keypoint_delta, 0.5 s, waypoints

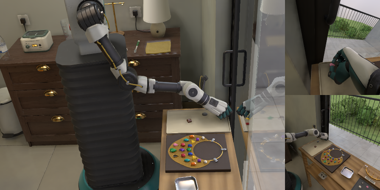R 295 1082 1432, 34 91 26, 80 -13 -58, 1, tips 18 34 106, 18 58 108, 7 43 69, -10 40 61, -21 39 55. Base. Camera 1086, -6 54 84, 99 10 0

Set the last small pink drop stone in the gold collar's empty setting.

R480484479496500505490501514t500503499i500496498m500500496r500500497l500501498 B500500500
